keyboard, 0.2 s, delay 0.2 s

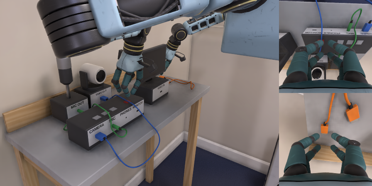R 112 365 1150, -35 91 22, -41 6 -91, 28, tips 18 -22 131, 19 22 131, -19 22 131, -19 -22 131. L -44 287 685, -17 98 13, -60 0 -80, 9, tips 18 13 131, 19 -12 131, -19 -13 131, -19 13 131. Base. Camera 417, 0 40 92, 100 0 0

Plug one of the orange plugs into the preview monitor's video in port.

R> d14 r1 s18 k1 q9 l8
